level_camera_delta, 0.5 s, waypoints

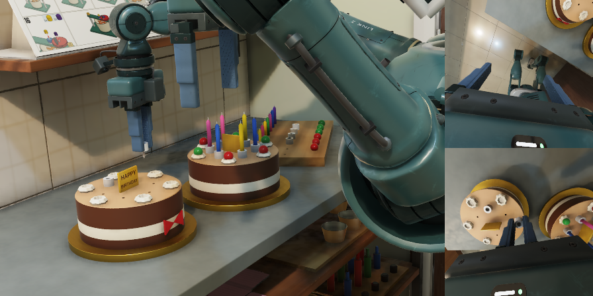R -158 286 1106, 0 100 0, 42 0 91, 17. L -22 139 787, 0 100 0, 39 0 92, 110. Base. Camera 427, -2 27 96, 100 6 0

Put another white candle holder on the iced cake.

R482519470500500501496 L500500500 B500500500
